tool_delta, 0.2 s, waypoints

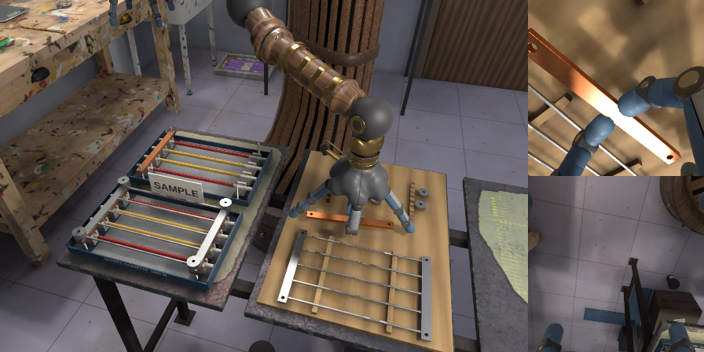R -419 493 1439, 0 100 0, 63 0 -77, 195, tips 0 -110 179, 109 0 179, 0 109 179, -109 0 179. L 195 696 647, 0 100 0, 18 0 98, 12, tips 0 16 161, 131 0 170, 1 -15 161, -132 0 169. Camera 730, 0 65 76, 100 1 0

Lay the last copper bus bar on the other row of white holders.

R500500500500500500500 L501501466500500499488t500485488i495500503m500524479r506500504
